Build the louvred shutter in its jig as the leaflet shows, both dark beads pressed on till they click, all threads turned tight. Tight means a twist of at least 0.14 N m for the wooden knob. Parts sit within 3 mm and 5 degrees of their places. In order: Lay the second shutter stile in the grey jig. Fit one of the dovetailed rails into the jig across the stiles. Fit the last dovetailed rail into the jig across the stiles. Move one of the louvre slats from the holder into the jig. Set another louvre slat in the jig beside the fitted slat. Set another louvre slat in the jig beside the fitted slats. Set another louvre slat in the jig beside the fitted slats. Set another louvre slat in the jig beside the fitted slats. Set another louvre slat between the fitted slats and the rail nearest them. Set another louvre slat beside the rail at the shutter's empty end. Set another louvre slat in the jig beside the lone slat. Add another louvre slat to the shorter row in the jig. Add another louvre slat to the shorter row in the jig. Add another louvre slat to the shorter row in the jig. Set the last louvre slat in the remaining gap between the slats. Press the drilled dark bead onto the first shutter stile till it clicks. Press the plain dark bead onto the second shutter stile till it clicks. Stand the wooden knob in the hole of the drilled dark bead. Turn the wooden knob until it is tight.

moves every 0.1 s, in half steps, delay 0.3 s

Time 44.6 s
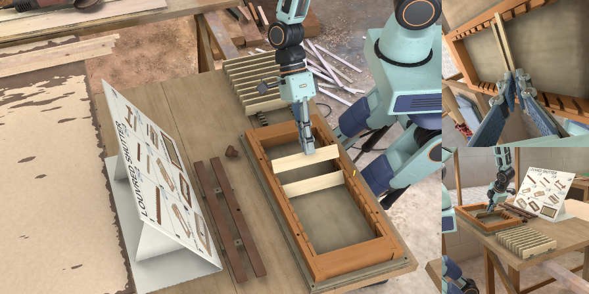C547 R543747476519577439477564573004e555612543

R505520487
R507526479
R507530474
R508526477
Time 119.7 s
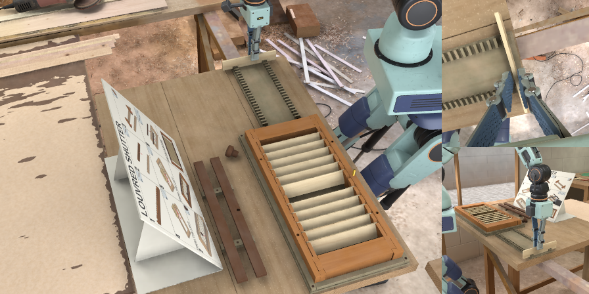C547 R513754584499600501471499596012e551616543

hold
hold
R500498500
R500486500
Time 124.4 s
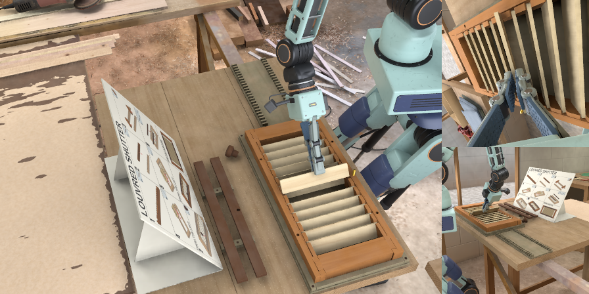C547 R547749462519576438477565573004e560612517

R502504496
hold
hold
R500500500500500500510
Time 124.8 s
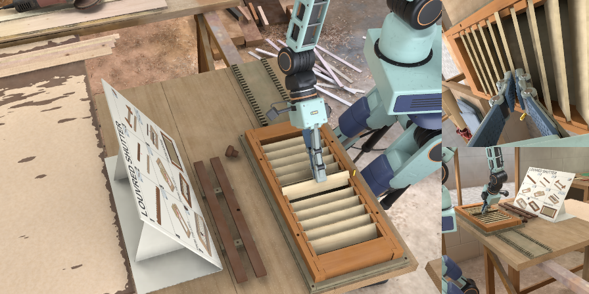C547 R548752459519576438477565573004e557615514

R500500500500500500504
hold
hold
hold
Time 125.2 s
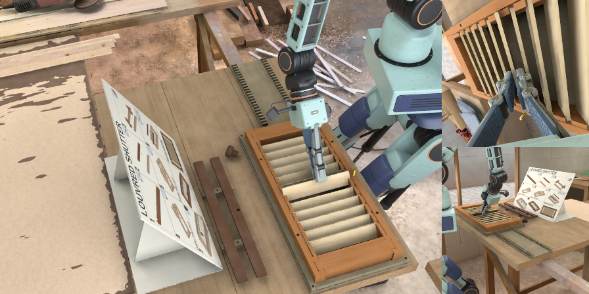C547 R548752459519576438477565573010e557615514

hold
R490484510502496501522
R481470517502492505500
R472474505501482510500
R467490486504472514500
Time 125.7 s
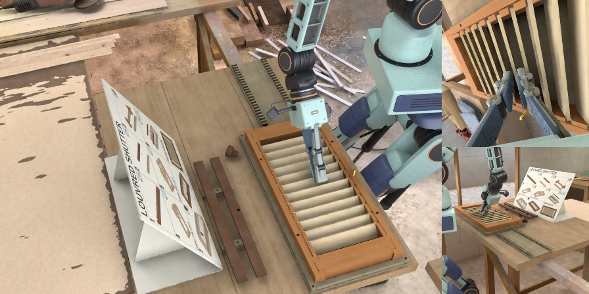C547 R548752459520576438477565573010e557615514

R461500479506466517500
R462498477506466519500
R462496477504466518500
R462498477504466518500
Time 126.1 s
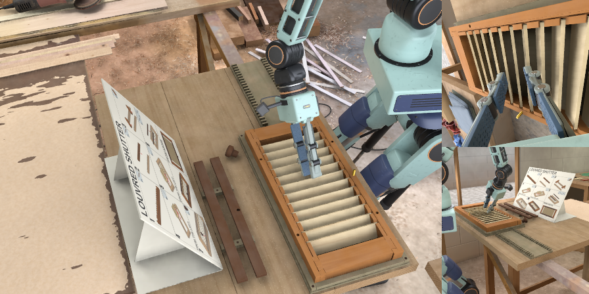C547 R541748459522580444460560569032e560612515

R461500479505468516500
R460498478506468519500
R462496477506468519500
R462496477504468518500
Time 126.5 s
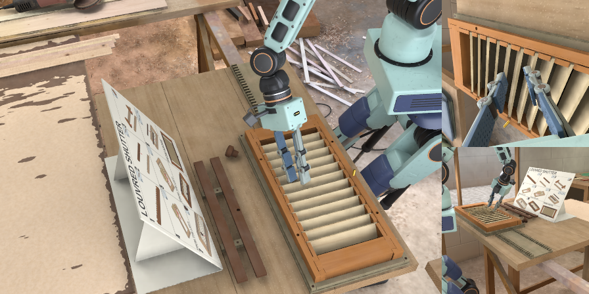C547 R533747455525585453436551558032e560614510

R460498478504466518500e500516470
R461498479504466518500
R462498477504468518500
R461498479506468519500
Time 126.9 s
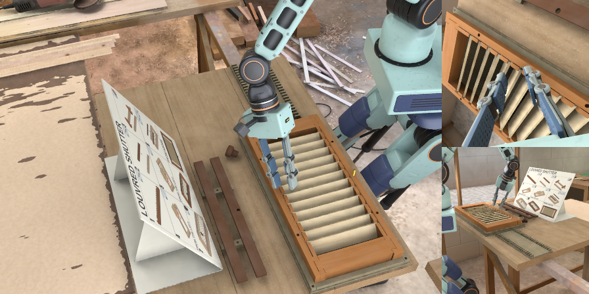C547 R524746450524590462418539541032e559617504

R461498479506468519500
R462496477504468518500
R460496478504468518500
R460498478504466518500
